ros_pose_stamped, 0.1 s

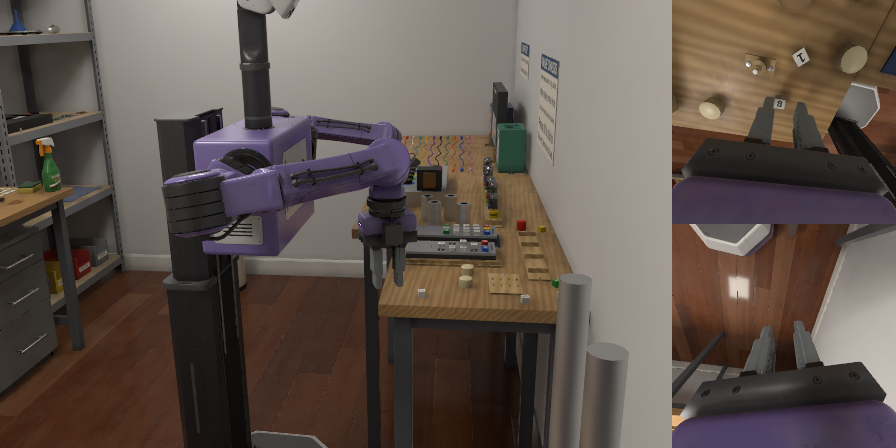R 373 -307 142, 0 0 -100, 92 38 0, 28. L 261 540 48, 0 -1 -100, 4 -100 1, 28. Base. Camera 524 -1441 589, -20 94 -29, 98 20 -3
right_pose: {position: {x: 0.3732, y: -0.3072, z: 0.1425}, orientation: {x: -0.556, y: -0.831, z: 0.000, w: 0.000}}
right_gripper: {position: 0.0279}
left_pose: {position: {x: 0.2608, y: 0.5397, z: 0.0477}, orientation: {x: 1.000, y: 0.022, z: 0.002, w: 0.003}}
left_gripper: {position: 0.0284}
base: {forward: 0.0000, left: 0.0000, turn_left: 0.000}

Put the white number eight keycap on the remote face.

right_pose: {position: {x: 0.3737, y: -0.3074, z: 0.1421}, orientation: {x: -0.556, y: -0.831, z: 0.000, w: 0.000}}
left_pose: {position: {x: 0.2574, y: 0.5455, z: 0.0394}, orientation: {x: 1.000, y: 0.022, z: -0.001, w: -0.001}}
